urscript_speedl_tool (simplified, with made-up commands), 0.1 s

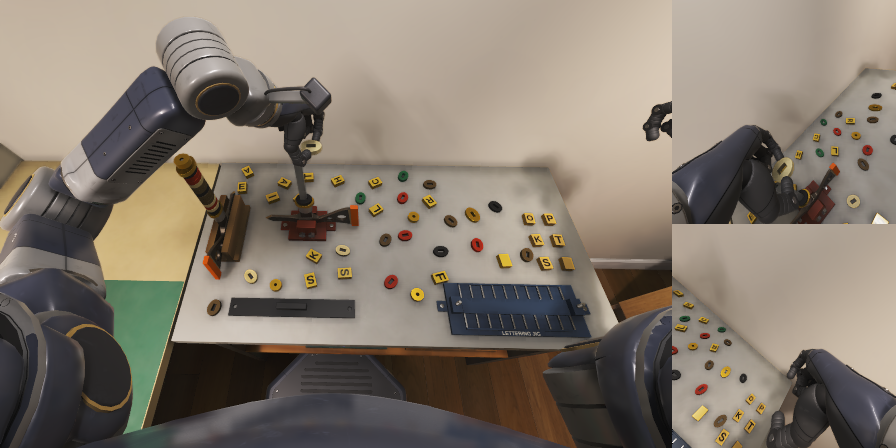R 506 335 315, -9 100 -2, -16 0 99, 32, tips 16 14 108, 16 79 109, 6 44 74, -10 40 66, -22 39 60. L -42 370 359, 16 99 -5, -34 1 -94, 13, tips 17 -27 107, 17 -65 108, 6 -45 63, -10 -43 56, -22 -42 51. Base. Head 1 60. Camera 1413, 0 87 50, 100 0 0

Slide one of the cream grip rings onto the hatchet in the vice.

right: speedl(in_tool([0.000, 0.000, 0.000, 0.00, 0.00, 0.00]), a=5)
right: rq_move(170)
right: set_thumb([0.000, 0.000, 0.000])
right: set_index([0.000, 0.000, 0.000])
right: set_middle([0.000, 0.000, 0.000])
right: set_ring([0.000, 0.000, 0.000])
right: set_little([0.000, 0.000, 0.000])
left: speedl(in_tool([-0.103, 0.008, -0.017, 0.00, 0.00, 0.00]), a=5)
left: rq_move(255)
left: set_thumb([0.000, 0.000, 0.000])
left: set_index([0.000, 0.000, 0.000])
left: set_middle([0.000, 0.000, 0.000])
left: set_ring([0.000, 0.000, 0.000])
left: set_little([0.000, 0.000, 0.000])
set_base([0.000, 0.000, 0.00])
set_head([0.00, 0.00])
